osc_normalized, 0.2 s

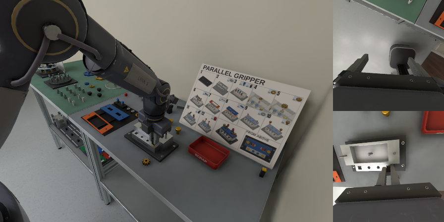R 514 -349 70, 16 10 -98, -26 -96 -14, 11. L 434 296 230, 0 0 -100, 0 -100 0, 110. Base. Camera 93 -574 494, 78 33 -53, 41 -91 4

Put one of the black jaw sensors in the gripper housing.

[0.008, 0.005, -0.006, -0.042, 0.065, -0.001, 1.00, 0.000, 0.000, 0.000, 0.000, 0.000, 0.000, -1.00, 0.000, 0.000, 0.000]
